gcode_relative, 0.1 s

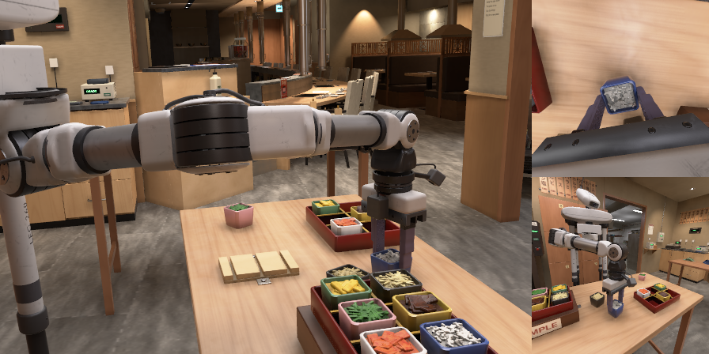R 826 60 47, 0 0 -100, 52 -85 0, 56. Base. Camera 631 -796 405, -3 97 -24, 100 2 -3

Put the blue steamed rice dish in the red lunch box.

G91 G1 X0.4 Y8.0 Z13.9 A0.0 B0.0 C-1.3 S51.5
